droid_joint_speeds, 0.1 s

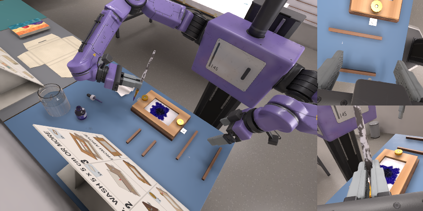R joints 120 42 31 80 55 -133 101, 429 -220 930, -68 69 -25, 71 71 1, 11. L joints 138 63 53 136 -42 -69 -4, 360 120 913, 4 -40 -91, -100 -9 0, 94. Torso joints 629. Base. Camera 760 119 1395, -52 -35 -78, -68 72 13

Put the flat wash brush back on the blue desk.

[0.26, -0.04, -0.02, -0.09, -1.29, 0.14, -0.75, 1.00, -0.01, -0.02, 0.00, -0.01, 0.00, 0.01, 0.00, 0.01, 0.000, 0.000, 0.000, 0.00]
